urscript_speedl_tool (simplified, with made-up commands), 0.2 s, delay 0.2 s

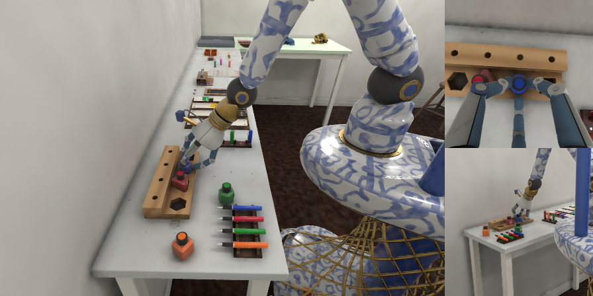R -93 416 545, -57 82 1, 37 25 89, 30, tips 0 -19 147, 15 12 147, -27 15 146. Base. Camera 471, 1 56 83, 100 -2 0

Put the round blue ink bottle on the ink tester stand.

speedl(in_tool([-0.010, -0.146, -0.102, 0.22, -0.11, -0.36]), a=5)
rq_move(191)
set_thumb([0.000, -0.009, -0.003])
set_index([0.011, 0.011, -0.002])
set_middle([-0.015, 0.008, 0.000])
set_base([0.000, 0.000, 0.00])
